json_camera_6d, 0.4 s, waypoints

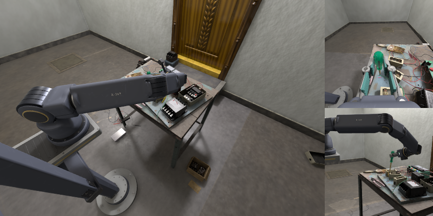R -80 -198 781, -79 -21 58, 56 -64 53, 21. Camera 721, 0 -64 -77
{"arm": {"position": [-0.080, -0.198, 0.781], "rotation": [-0.261, -0.740, -0.619, 0.556, -0.640, 0.531], "gripper": 0.021}}

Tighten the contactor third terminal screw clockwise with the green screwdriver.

{"arm": {"position": [-0.063, -0.140, 0.799], "rotation": [-0.143, -0.708, -0.692, 0.597, -0.619, 0.510], "gripper": 0.001}}
